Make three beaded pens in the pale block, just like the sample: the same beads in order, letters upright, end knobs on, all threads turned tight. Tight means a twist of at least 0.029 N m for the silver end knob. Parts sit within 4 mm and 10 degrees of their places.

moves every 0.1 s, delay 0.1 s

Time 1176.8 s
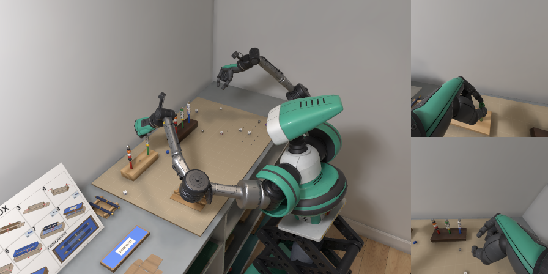C536 R519704641462588473442500581011t515529624i515566626m506543574r490540566l479539560e617718643 L433727578500585553600500501004t515467625i516442625m507456567r490459560l479460555e490719479

L500509499
L500505500
L500502500
hold
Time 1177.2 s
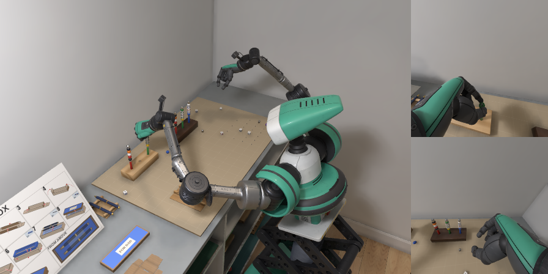C536 R519704641462588473442500581011t515529624i515566626m506543574r490540566l479539560e617718643 L433730578499585553600500501004t515467625i516442625m507456567r490459560l479460555e490720478

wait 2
Lt500497499i500502499
Lt501500500i500501500
Lt500501500i500499500
Lt500502500i500498500
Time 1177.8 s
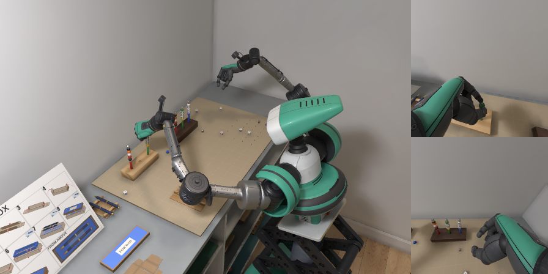C536 R519704641462588473442500581011t515529624i515566626m506543574r490540566l479539560e617718643 L433731578499585553600500501004t515468625i516441625m507456567r490459560l479460555e490720478

Lt500502500i500498500
L501499498t500503500i500497500
L501496491t500503500i499495500m500500502r500500502l500500502
L501492484l500501502
